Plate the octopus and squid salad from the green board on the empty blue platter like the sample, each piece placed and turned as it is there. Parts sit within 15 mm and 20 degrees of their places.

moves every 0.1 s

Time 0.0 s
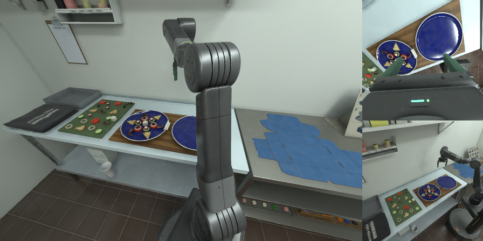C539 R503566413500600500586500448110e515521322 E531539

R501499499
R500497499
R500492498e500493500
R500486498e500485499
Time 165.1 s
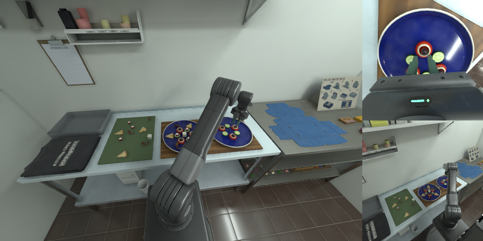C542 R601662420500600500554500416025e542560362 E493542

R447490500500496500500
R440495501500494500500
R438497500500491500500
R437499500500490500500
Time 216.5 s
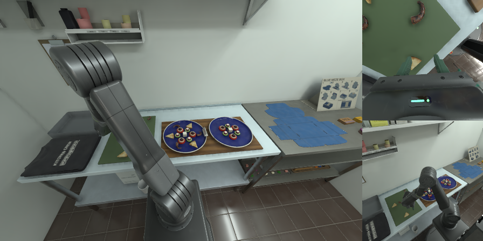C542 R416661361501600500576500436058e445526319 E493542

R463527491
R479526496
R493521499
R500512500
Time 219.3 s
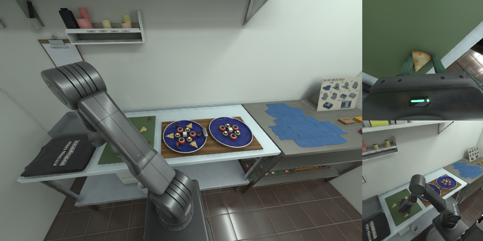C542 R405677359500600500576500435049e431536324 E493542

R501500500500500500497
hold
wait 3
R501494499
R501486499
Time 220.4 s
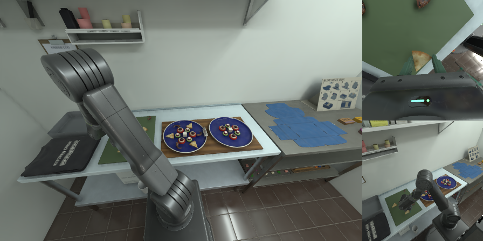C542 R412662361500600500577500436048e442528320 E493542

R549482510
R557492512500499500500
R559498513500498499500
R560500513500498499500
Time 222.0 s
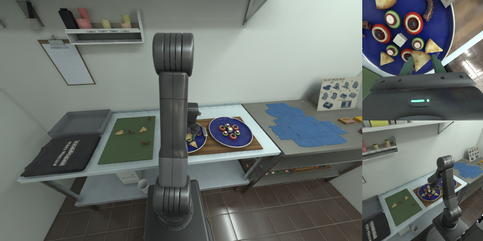C542 R515659383499600500583501444048e494522337 E493542

R560500514500498499500
R560500513500498499500
R560501513500498499500
R560503513
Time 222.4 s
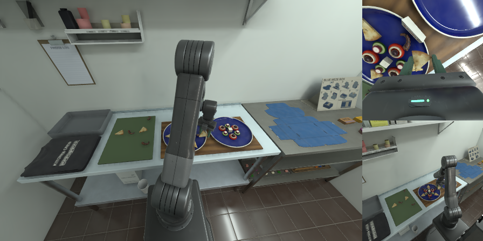C542 R542660389499600500585501447048e508527342 E493542

R560505513500499499500
R558506513500498499500
R551506511
R543505509
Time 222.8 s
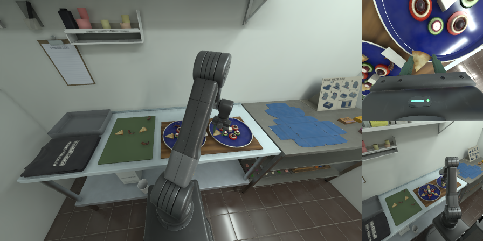C542 R566662395499600500586500448048e522535348 E493542

R531503506
R520502504
R510500502
hold
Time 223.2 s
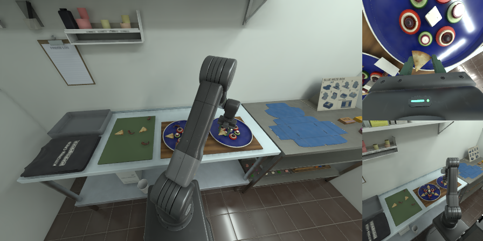C542 R574663397500600500586500448048e528539350 E493542

hold
hold
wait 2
R498499498
hold
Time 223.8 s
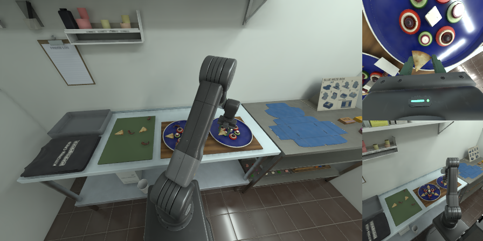C542 R573663397500600500586500448048e528539350 E493542

R498499499
hold
hold
R499511499
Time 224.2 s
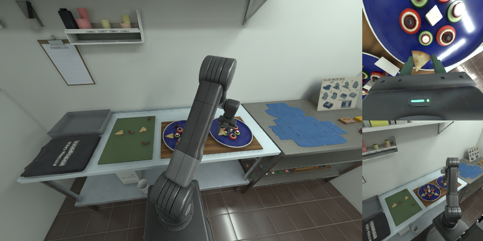C542 R573664397500600500586500448048e528539350 E493542

R499522499
R500523500
R500518499501499500500
R499512499
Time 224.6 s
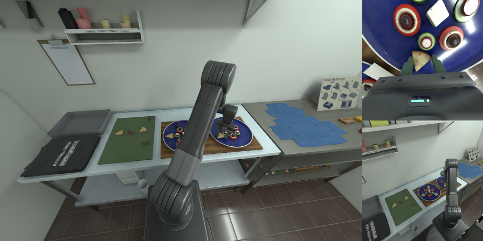C542 R573674397500600500586500449048e530544354 E493542

R499507499500500500507
hold
R499500499
hold
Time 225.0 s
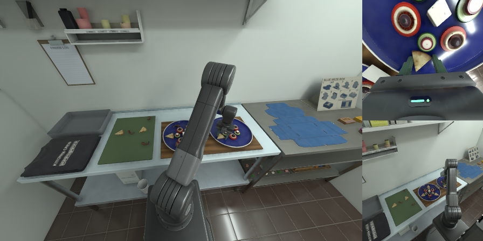C542 R573675397500600500586500449055e531545355 E493542

hold
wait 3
R499494499
R499487499
R497477499
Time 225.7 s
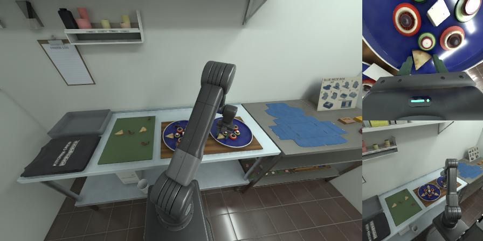C542 R573672397500600500586500449055e530543354 E493542

R492469501500500500474
R477470507
R461477514500501500500
R449486518500502500500
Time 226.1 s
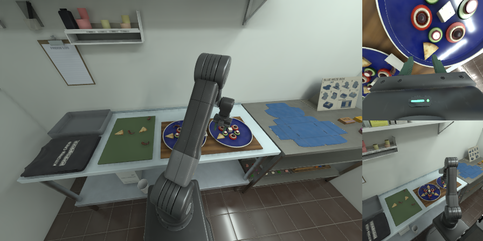C542 R563661400500600500586500448038e522536350 E493542

R444494519500502500500
R443498519500503500500
R443499520501503500500
R443499520501503500500
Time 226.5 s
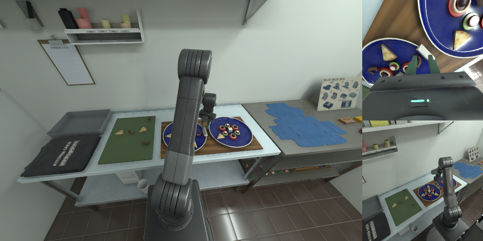C542 R539659409500600500583500445029e508534352 E493542

R442499520500503501500
R442499520500503501500
R443499520500503500500
R443499520500503500500
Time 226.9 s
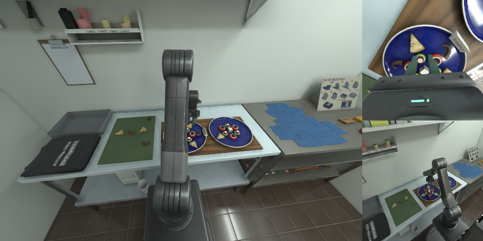C542 R513659419500600500581499441029e494535356 E493542

R443499519501503501500
R443499520501503501500
R444499520
R444500520500502500500
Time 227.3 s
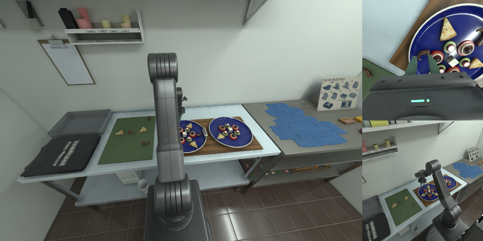C542 R488659428500600500578500438029e481538359 E493542

R443500520500503500500
R443499520500503501500
R444499519501503501500
R444499519501503500500
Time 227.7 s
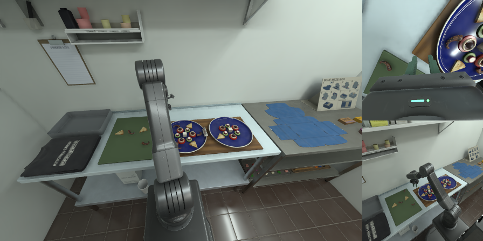C542 R463659437500600500575500434029e468545362 E493542

R444500520500502500500
R444504520500502501500
R447509519
R456515516
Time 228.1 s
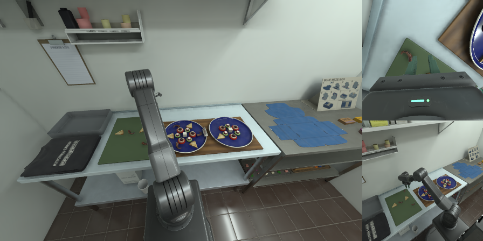C542 R438661446500600500573500432029e455557367 E493542

R467521512
R482522506
R494518502
R500509500
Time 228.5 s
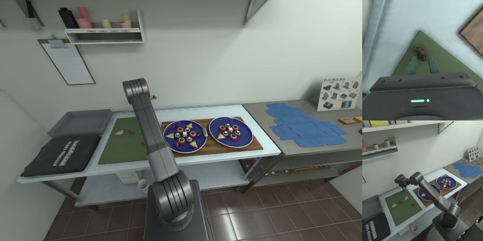C542 R428671449500600500573500432029e449567371 E493542

R501502499
hold
hold
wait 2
R502499499
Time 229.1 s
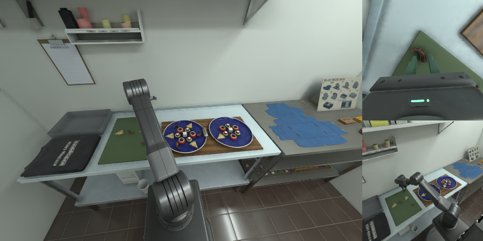C542 R428671449500600500573500432029e449567371 E493542

R503499499
hold
hold
hold
R501506500
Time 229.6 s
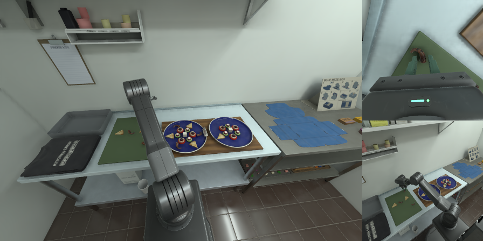C542 R429672449500600500573500432029e449567371 E493542

R501513500
R501513500
R501508499
R501503499
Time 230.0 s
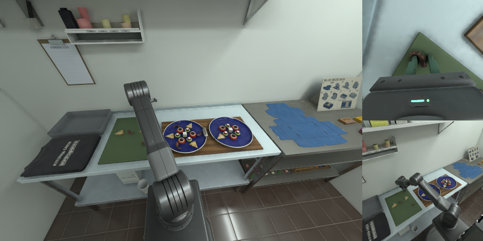C542 R429677449500600500573500432029e449570372 E493542

hold
R501499499500500500497
hold
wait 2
R501499499500500500497
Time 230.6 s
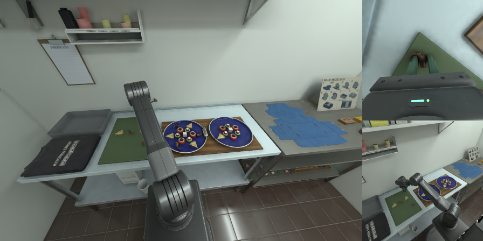C542 R429677449500600500573500432026e449570372 E493542

hold
R500499499500500500497
hold
R501499499500500500497
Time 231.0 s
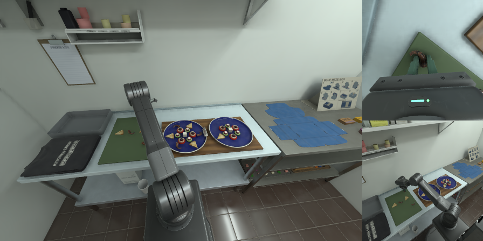C542 R429677449500600500573500432021e449570372 E493542

hold
R501499500501500500497
hold
hold
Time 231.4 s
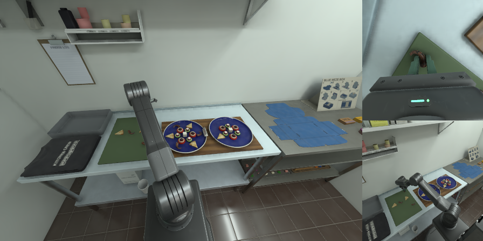C542 R429677450500600500573500432018e449570372 E493542

hold
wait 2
R501493499
R501485499
R503475498
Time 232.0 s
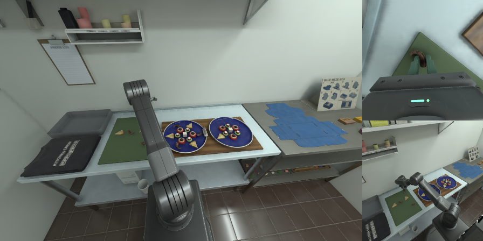C542 R429672449500600501573500432018e449568371 E493542

R508468498499500500500
R523467496
R539472494
R552482493
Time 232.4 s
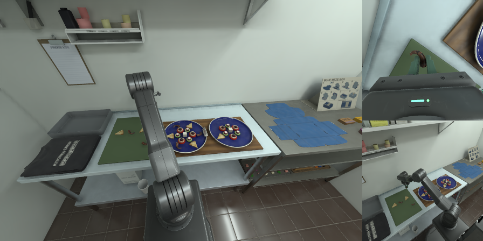C542 R441660448500600500573500432018e456558368 E493542

R559493492
R562498491500499500500
R562499491
R562499491
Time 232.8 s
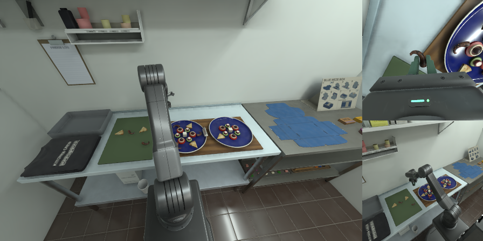C542 R468659444500600500574500433018e469550367 E493542

R561499491
R561499491
R561500490500499500500
R561499491
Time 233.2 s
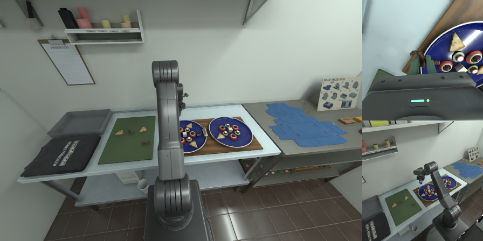C542 R495659441499600500574501433018e484546366 E493542

R561499491
R561499491
R561499491
R561499491500499499500
